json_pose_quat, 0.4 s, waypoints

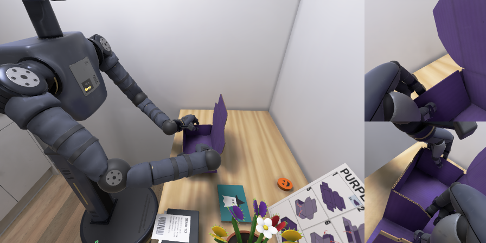R 536 -47 43, -15 24 -96, 2 97 24, 5, tips 15 33 124, 15 61 126, 6 43 74, -10 40 66, -21 39 59. L 540 181 59, 47 31 -83, -29 -83 -47, 0, tips 19 -41 122, 15 -63 125, 7 -45 63, -10 -42 56, -22 -42 51. Base. Camera 520 -613 660, -6 82 -57, 100 5 -4
{"right": {"position": [0.536, -0.047, 0.043], "rotation": [0.076, 0.001, -0.990, -0.119], "gripper": 0.005, "thumb": [0.015, 0.033, 0.124], "index": [0.015, 0.061, 0.126], "middle": [0.006, 0.043, 0.074], "ring": [-0.010, 0.040, 0.066], "little": [-0.021, 0.039, 0.059]}, "left": {"position": [0.540, 0.181, 0.059], "rotation": [0.209, -0.935, 0.199, -0.204], "gripper": 0.000, "thumb": [0.019, -0.041, 0.122], "index": [0.015, -0.063, 0.125], "middle": [0.007, -0.045, 0.063], "ring": [-0.010, -0.042, 0.056], "little": [-0.022, -0.042, 0.051]}, "base": [0.000, 0.000, 0.000]}

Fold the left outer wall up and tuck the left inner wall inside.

{"right": {"middle": [0.006, 0.044, 0.073], "ring": [-0.011, 0.040, 0.066], "little": [-0.021, 0.040, 0.059]}, "left": {"position": [0.542, 0.184, 0.054], "rotation": [0.180, -0.961, 0.166, -0.128], "thumb": [0.019, -0.040, 0.122], "middle": [0.006, -0.045, 0.063], "ring": [-0.010, -0.043, 0.057]}}
